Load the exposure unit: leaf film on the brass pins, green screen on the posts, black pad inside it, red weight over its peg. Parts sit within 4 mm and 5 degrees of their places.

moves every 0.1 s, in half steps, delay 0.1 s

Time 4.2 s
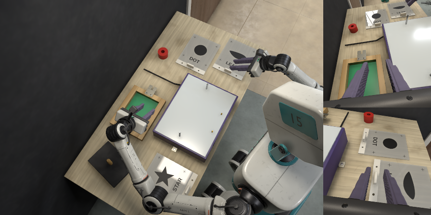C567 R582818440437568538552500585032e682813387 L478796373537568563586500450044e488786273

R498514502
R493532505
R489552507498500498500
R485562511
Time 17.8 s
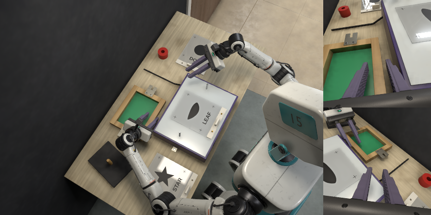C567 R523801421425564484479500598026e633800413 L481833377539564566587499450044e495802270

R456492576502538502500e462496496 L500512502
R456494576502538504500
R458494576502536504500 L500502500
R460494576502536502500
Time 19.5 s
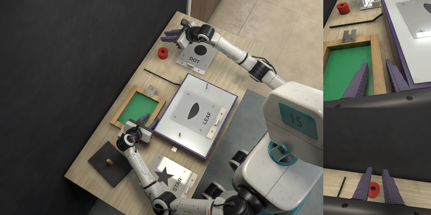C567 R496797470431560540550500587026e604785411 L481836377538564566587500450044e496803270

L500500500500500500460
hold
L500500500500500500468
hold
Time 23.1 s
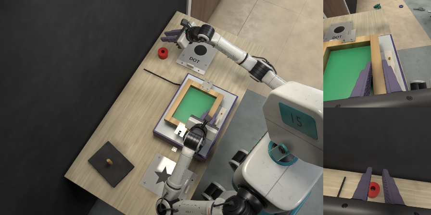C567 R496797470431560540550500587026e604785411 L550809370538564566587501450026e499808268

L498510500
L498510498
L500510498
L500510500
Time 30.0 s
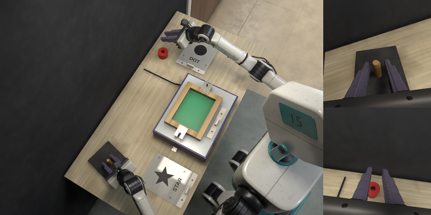C567 R496797470431560540550500587026e604785411 L428830323445564553569500572027e504801224

hold
L500490500
L500474500
L502444502500502500500
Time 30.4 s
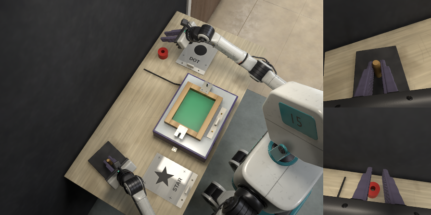C567 R496797470431560540550500587026e604785411 L428830322445565553569500572018e504800224

L508416505500506500500
L517396512500514500500
L530394519500524500500
L547402529502530502500
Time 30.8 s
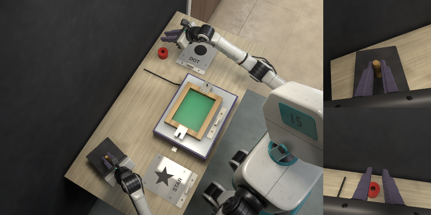C567 R496797470431560540550500587026e604785411 L430814324448565556573500568018e500794224

L564414539502534502500
L579432548500534500500
L589450555500536500500
L596470560502536500500
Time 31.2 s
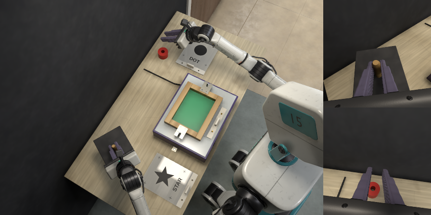C567 R496797470431560540550500587026e604785411 L443795332463565567587500549018e495788227

L600484561502536500500
L603492559500536500500
L603496559500536500500
L603498559500536500500e492522554
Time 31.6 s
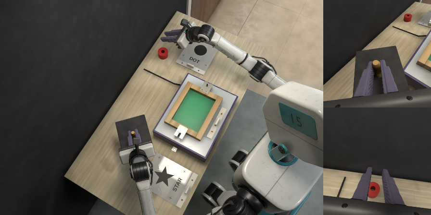C567 R496797470431560540550500587026e604785411 L465791345482565574597500523018e492789234

L603498559502536498500
L603498559502534498500
L603500557500534500500
L603498555500536500500
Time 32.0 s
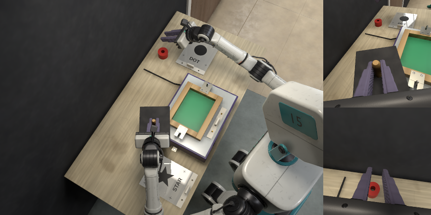C567 R496797470431560540550500587026e604785411 L488791358503564577600500497018e491793247

L601498555500536500500
L601498555502536500500
L603498555502536500500
L599504552500532498500
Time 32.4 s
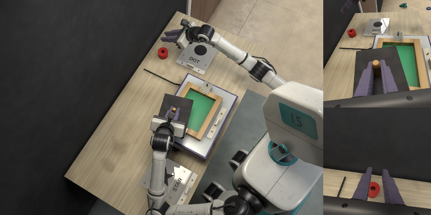C567 R496797470431560540550500587026e604785411 L511791370523565573595500469018e490795263

L593514550500526498500
L571530537500518500500e521522546
L538548520500510500500
L513550507
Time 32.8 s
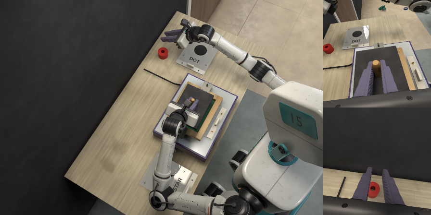C567 R496797470431560540550500587026e604785411 L530794381537565566587500451018e494797277

L502534502
L500518498
hold
hold
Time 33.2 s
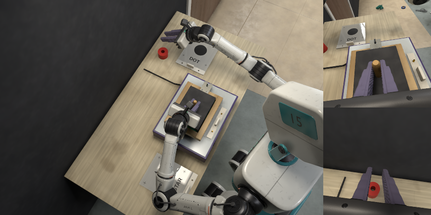C567 R496797470431560540550500587026e604785411 L532802382539564566586500449018e496801276

hold
L498500500
L498504500
L500506500
L500508500
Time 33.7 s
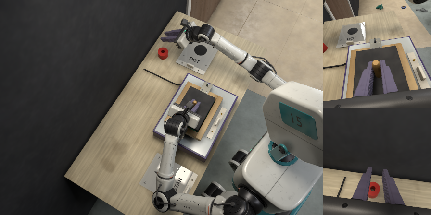C567 R496797470431560540550500587026e604785411 L532803381539564566586500450018e496801275

L500510500
L500510500
L500510500
L500510500
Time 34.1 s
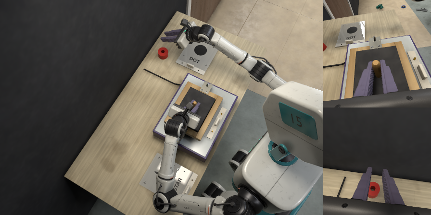C567 R496797470431560540550500587026e604785411 L532805382539564566586500449018e496802275

L500508500
L500508500
L500510500
L500510498
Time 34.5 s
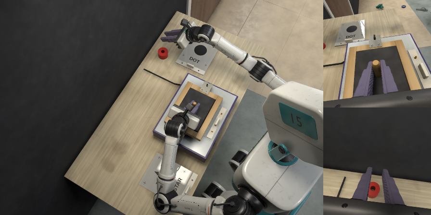C567 R496797470431560540550500587026e604785411 L532808382539564566586500450018e497803274

L500510498
L500510500
L500506500
hold
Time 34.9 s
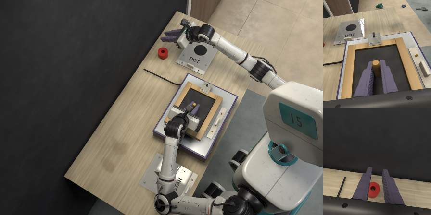C567 R496797470431560540550500587026e604785411 L532810382539564566586500449018e498805273

hold
R500500500500500500540 L500500500500500500519
R500500500500500500540
R500500500500500500540
R500500500500500500540
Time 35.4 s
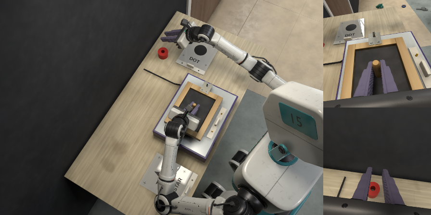C567 R496797470431560540550500587028e604785411 L532810382539564566586500450019e498805272

R500500500500500500539
hold
hold
hold
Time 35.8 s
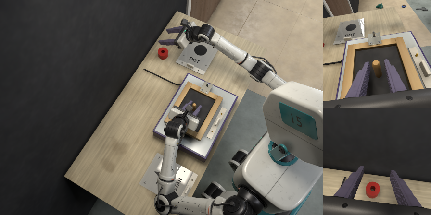C567 R496797470431560540550500587074e604785411 L532810382539564566586500450037e498805272

R500502500 L500496500
R498514502 L498484496
R496530504 L495464491
R494550503 L488438485500498500500
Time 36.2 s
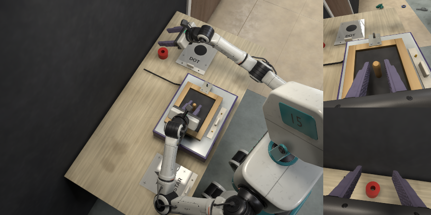C567 R496799470431560540550500587078e604786411 L532808381539564566586500450037e497804273

R494566503 L480418480500492500500
R492574503 L472418477500480500500
R491572505e492524483 L466428478500468500500
R491574505 L462436480500462500500e484470498
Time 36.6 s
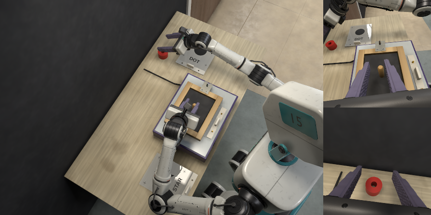C567 R494813471431560540550500587078e604790409 L527791377531564570591500459037e493797273

R491572505498500500500 L460438478500462500500
R492568503 L456442475500464500500
R492560503 L454448475500466500500
R494550503 L458458478500470500500
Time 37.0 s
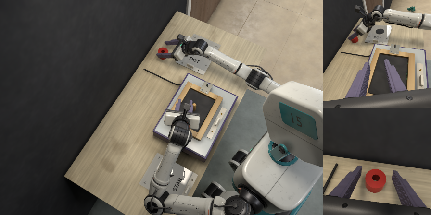C567 R492829472431560539550501587078e602794405 L517778371510564576599500487037e489789272

R496538502 L464468482500478500500
R498524502 L473476487500486502500
R500516502 L483484490
L492492495500498500500
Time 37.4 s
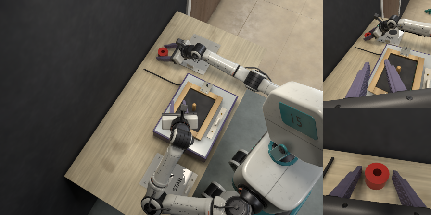C567 R491836473431560540550500587078e600794403 L511771368498564577600501502037e486783272

hold
hold
R500500500500500500460
R500500500500500500460
R500500500500500500460
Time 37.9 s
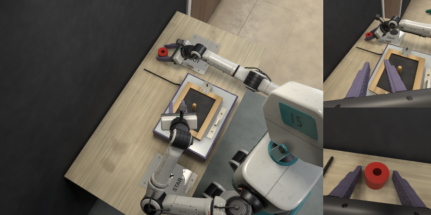C567 R491837473431560540550500587078e600794403 L510771367498564577600500502037e486783271

R500500500500500500460
R500500500500500500460
R500500500500500500490
R500500500500500500490
R500490500500500500490
R500474500
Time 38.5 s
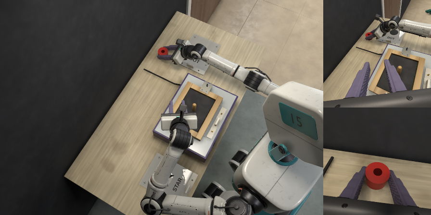C567 R491837473431560540550500587054e600794403 L510771367498564577600500502037e486783271

R501442494
R501408486502496502500
R511400467502488502500
R520406442500480502500
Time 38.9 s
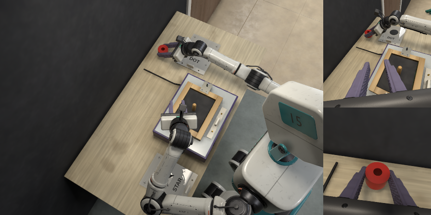C567 R492827471431561539549500587054e602793405 L510771368498564577600500502037e486783271

R528426420500476500500e547524513
R534446405500474500500e550530507
R537460397500474502500
R539464395500474502500
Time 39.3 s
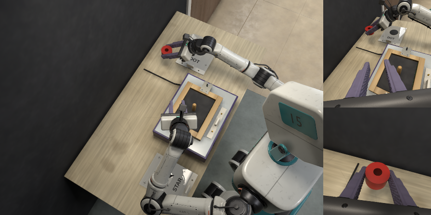C567 R497811455426561527534500594054e612797409 L510771367498564577600500502037e486783271

R539468395500474502500
R539468395500474500500
R539468393500474500500
R541466394500474502500
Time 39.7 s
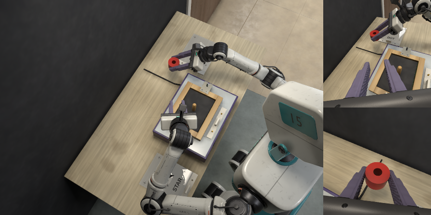C567 R506805432422561513516500599054e622802410 L510771368498564577600500502037e486783271

R541466394500474502500
R541466396500472500500e516508500
R541468394498472500500
R541468394498474502500
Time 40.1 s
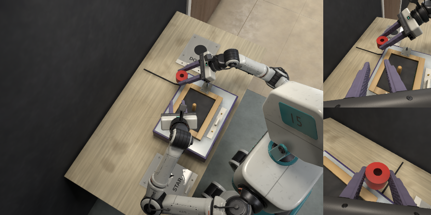C567 R515798409421561498496499600054e628804410 L510771367498564577600500502037e486783271

R541466396500476502500
R541468398500478500500
R535478413500484500500
R527492434498490502500
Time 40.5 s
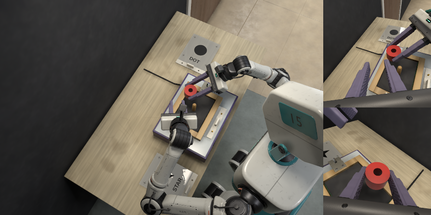C567 R524792387422561484479499598054e629804410 L510771367498564577600500502037e486783271

R516506459
R506516483
R500514496
hold
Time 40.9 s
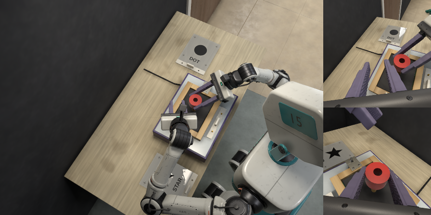C567 R528794377423561480475500597054e630806409 L510771367498564577600500502037e486783271

hold
hold
hold
R500500500
R500504500
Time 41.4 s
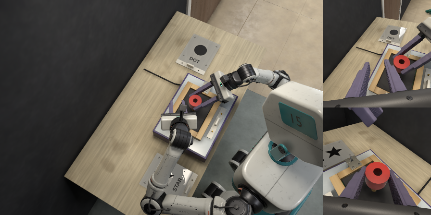C567 R527794377423560480475500597054e630806409 L510771367498564577600500502037e486783271

R502510500
R502510500
R502512500
R500516500
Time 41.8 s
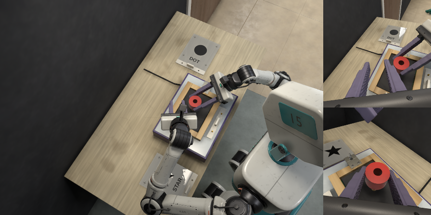C567 R527797377423560480475500597054e632807408 L510771367498564577600500502037e486783271

R500520500
R502526500
R502532500
R502536498e520520482
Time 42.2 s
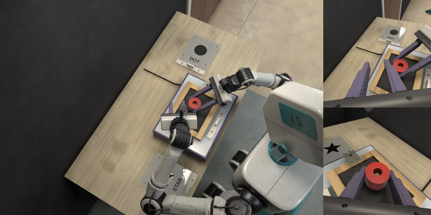C567 R527803377423560480475500597054e635810407 L510771367498564577600500502037e486783271

R500534500
R500528500
R502522500
R502516500
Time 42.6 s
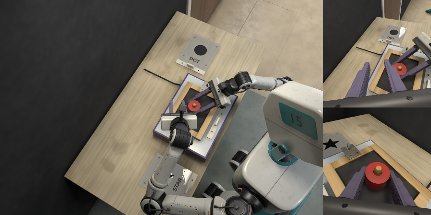C567 R527810377423560480475500597054e639813403 L510771367498564577600500502037e486783271

R500510500
R500504500
hold
hold
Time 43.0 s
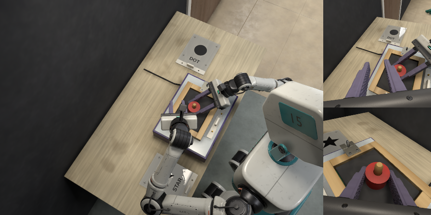C567 R527813377423560480475500597054e640814402 L510771367498564577600500502037e486783271

R500500498500500500518
hold
hold
R502502500
R502500500
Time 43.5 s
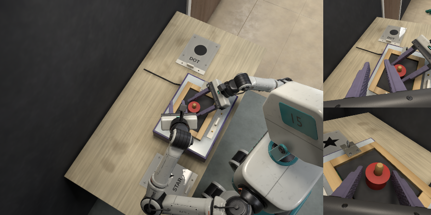C567 R527812377423560480475500597072e640814402 L510771367498564577600500502037e486783271

R506490503
R512476505
R523452508
R529432515502502500500
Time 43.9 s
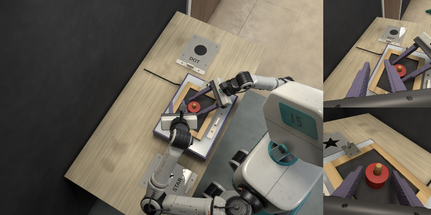C567 R529809378423560480475500597072e641813404 L510771367498564577600500502037e486783271

R529424529500510500500
R526424541500520500500
R521424550500528500500
R519426554500530500500
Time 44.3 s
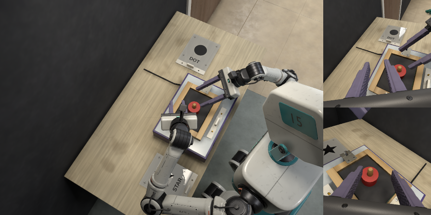C567 R536792385421560488485500599072e639806410 L510771367498564577600500502037e486783271

R516428556500530500500
R516432556500528500500
R515442548500524500500e474460517
R512454537500518500500
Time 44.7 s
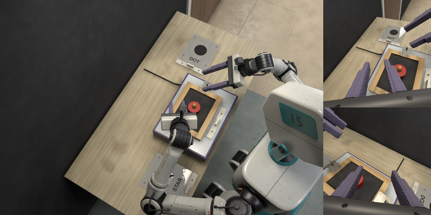C567 R539777397420560506507500600072e635796416 L510771367498564577600500502037e486783271

R507468525500510500500
R505482515
R501492506
hold
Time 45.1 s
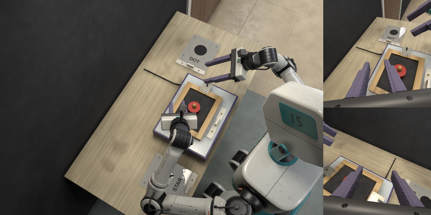C567 R541771402421560511513500599072e632791418 L510771367498564577600500502037e486783271

hold
hold
hold
hold
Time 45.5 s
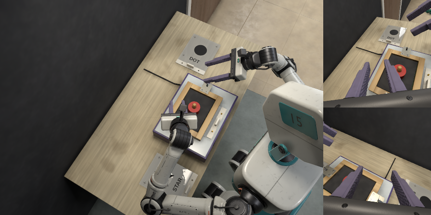C567 R541770402421560511513500599072e632790418 L510771367498564577600500502037e486783271

hold
hold
hold
hold
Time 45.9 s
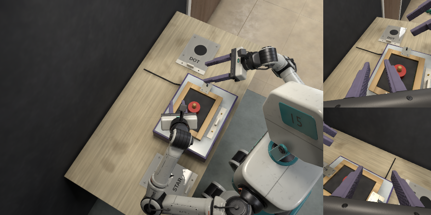C567 R541770402421560511513500599072e632790418 L510771367498564577600500502037e486783271

done
